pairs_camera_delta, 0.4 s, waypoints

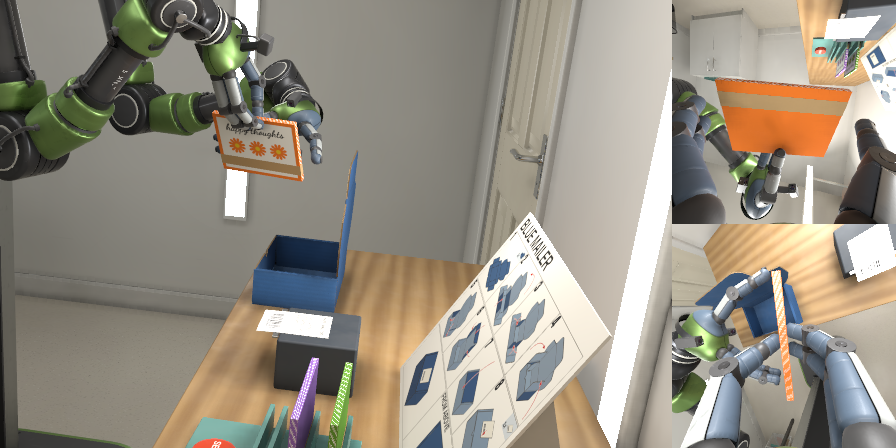R -126 -163 1140, 30 81 51, -37 59 -72, 3, tips 0 -10 145, 12 9 147, -12 9 146. L -112 -118 1201, -37 57 -73, 93 18 -33, 126, tips 0 87 138, 12 -87 139, -12 -86 139. Base. Camera 503, 9 -96 -27

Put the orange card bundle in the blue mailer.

R: position x=+0 y=+0 z=+0 grip=-3 thumb thumb_x=+0 thumb_y=+18 thumb_z=-9 index index_x=+0 index_y=-16 index_z=-7 middle middle_x=+0 middle_y=-15 middle_z=-7 | L: position x=-7 y=+8 z=-15 rotation rx=+0.2 ry=-0.1 rz=+0.0 thumb thumb_x=+0 thumb_y=+0 thumb_z=+0 index index_x=+0 index_y=+0 index_z=+0 middle middle_x=+0 middle_y=+0 middle_z=+0 | base forward=+0 left=+0 turn_left=+0.0
